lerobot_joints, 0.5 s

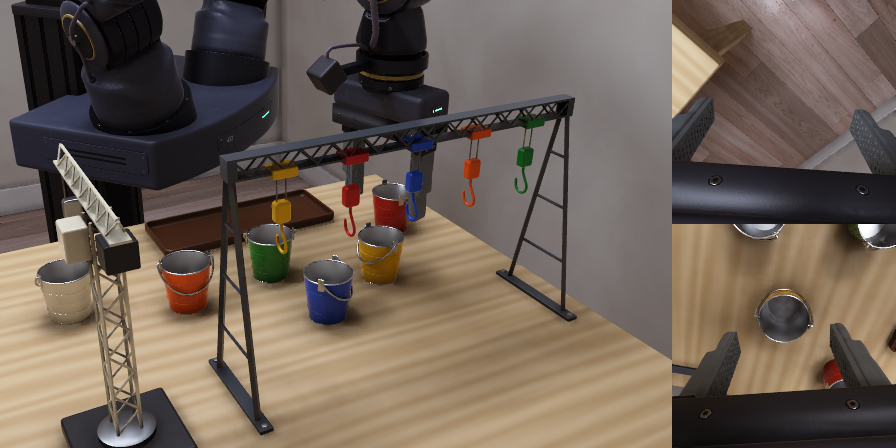R joints 22 37 4 67 -23 71 -80, 536 -434 96, 0 0 -100, -92 38 0, 72. L joints -42 42 -4 80 -14 71 45, 442 -63 157, 0 0 -100, 0 100 0, 110. Torso joints 444. Camera 724 -1144 426, -29 85 -44, 94 33 2
{"right_j1.pos": 22.4, "right_j2.pos": 36.6, "right_j3.pos": 4.0, "right_j4.pos": 67.1, "right_j5.pos": -22.7, "right_j6.pos": 70.7, "right_j7.pos": -80.4, "right_grip.pos": 65, "left_j1.pos": -41.8, "left_j2.pos": 42.2, "left_j3.pos": -3.9, "left_j4.pos": 80.0, "left_j5.pos": -13.7, "left_j6.pos": 71.1, "left_j7.pos": 44.6, "left_grip.pos": 100, "t1.pos": 444.0}

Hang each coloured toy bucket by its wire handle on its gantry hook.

{"right_j1.pos": 21.0, "right_j2.pos": 37.0, "right_j3.pos": 1.2, "right_j4.pos": 68.2, "right_j5.pos": -21.3, "right_j6.pos": 68.6, "right_j7.pos": -67.7, "right_grip.pos": 65, "left_j1.pos": -41.8, "left_j2.pos": 42.2, "left_j3.pos": -3.9, "left_j4.pos": 80.1, "left_j5.pos": -13.7, "left_j6.pos": 71.1, "left_j7.pos": 44.6, "left_grip.pos": 100, "t1.pos": 444.0}
